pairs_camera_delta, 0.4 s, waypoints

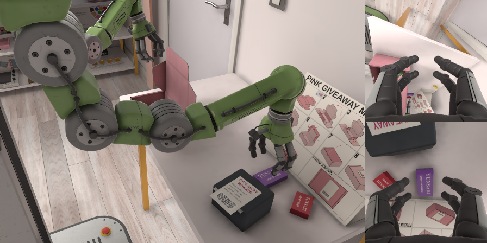R 248 112 909, -2 82 58, -50 -51 70, 67, tips 19 -42 146, 18 42 146, -18 42 146, -18 -42 146. L -121 -272 1320, 33 85 41, 66 -52 54, 31, tips 18 24 146, 18 -23 147, -18 -24 146, -18 24 146. Base. Camera 1434, 2 -82 -58

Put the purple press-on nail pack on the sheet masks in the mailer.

R: position x=+18 y=+45 z=+42 thumb thumb_x=+0 thumb_y=+1 thumb_z=+0 index index_x=+0 index_y=+0 index_z=+0 ring ring_x=+0 ring_y=+0 ring_z=+0 | L: position x=+1 y=+0 z=+0 grip=-1 thumb thumb_x=+0 thumb_y=-1 thumb_z=+0 index index_x=+0 index_y=+0 index_z=+0 middle middle_x=+0 middle_y=-1 middle_z=+0 ring ring_x=+0 ring_y=+0 ring_z=+0 | base forward=+0 left=+0 turn_left=+0.0
